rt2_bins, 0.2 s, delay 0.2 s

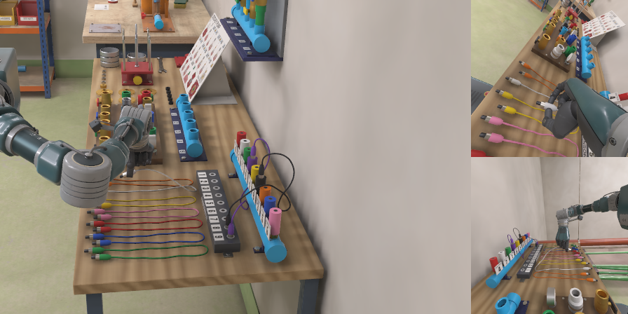R 400 -15 88, -7 -7 -100, 15 99 -8, 2, tips 18 35 107, 19 58 109, 7 45 61, -10 44 55, -22 43 50. Base. Camera 369 -1564 915, 18 88 -44, 98 -18 5

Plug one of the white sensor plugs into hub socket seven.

0 157 110 138 121 102 122 255 128 128 128 128 128 128 128 128 128 128 128 128 128 128 128 128 128 128
